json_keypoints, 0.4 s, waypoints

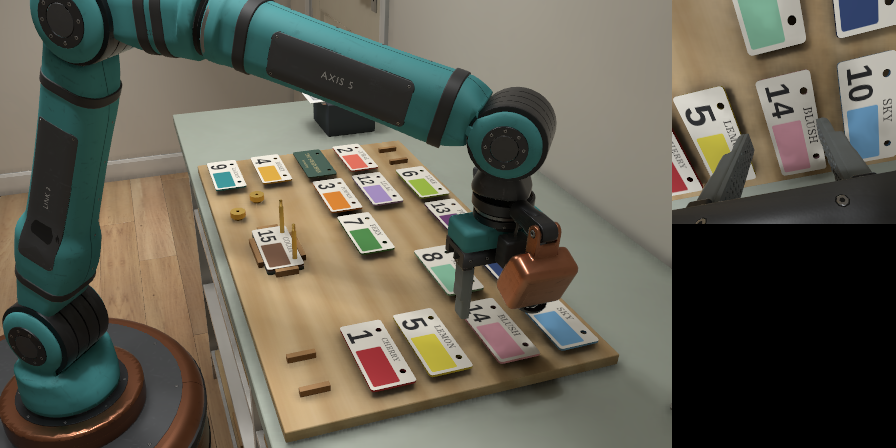R 778 -209 67, -1 1 -100, 92 40 0, 62. Camera 665 -916 565, -9 87 -49, 99 11 0
{"arm": {"points": [778.2, -209.9, 186.6, 739.9, -225.4, 66.7, 815.1, -192.8, 66.5]}}

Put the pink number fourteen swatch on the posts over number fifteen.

{"arm": {"points": [788.4, -214.1, 183.9, 750.9, -229.9, 63.8, 826.1, -197.4, 64.0]}}
